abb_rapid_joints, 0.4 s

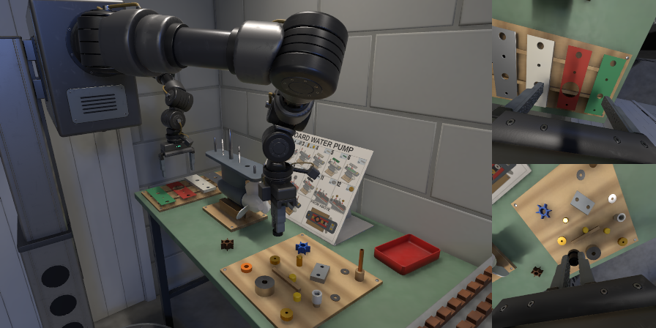R joints 85 60 -119 120 -61 -19 -18, 370 -387 141, 1 0 -100, -28 -96 0, 17. L joints 80 33 -125 120 -58 -26 84, 360 243 97, 0 1 -100, -100 -3 0, 110. Torso joints 856. Base. Camera -77 -959 560, 50 80 -34, 84 -54 -3
T_ROB_R: MoveAbsJ [85.2,59.9,-119.4,120.4,-60.9,-18.6,-17.6], vmax, fine, tool0;
T_ROB_R: g_MoveTo 16.7;
T_ROB_L: MoveAbsJ [80.4,32.9,-124.6,120.4,-58.3,-26.3,84.3], vmax, fine, tool0;
T_ROB_L: g_MoveTo 110.0;
Set_torso [855.6];
Set_base [0.0,0.0,0.0];

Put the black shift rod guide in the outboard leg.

T_ROB_R: MoveAbsJ [89.9,45.7,-115.2,131.1,-70.0,-16.2,4.7], vmax, fine, tool0;
T_ROB_R: g_MoveTo 8.5;
T_ROB_L: MoveAbsJ [80.4,33.0,-124.6,120.4,-58.3,-26.3,84.2], vmax, fine, tool0;
